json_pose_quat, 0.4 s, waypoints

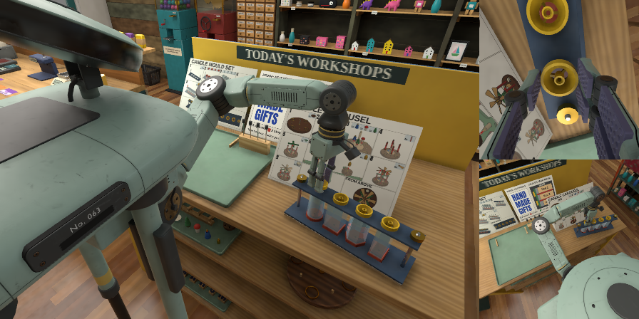R 532 -341 157, 0 0 -100, -90 43 0, 38. Base. Camera -120 -442 652, 72 40 -56, 48 -88 -2
{"arm": {"position": [0.532, -0.341, 0.157], "rotation": [0.001, 0.532, -0.847, -0.002], "gripper": 0.038}, "base": [0.000, 0.000, 0.000]}

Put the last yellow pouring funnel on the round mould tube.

{"arm": {"position": [0.533, -0.341, 0.155], "rotation": [0.002, 0.531, -0.847, -0.001], "gripper": 0.029}}
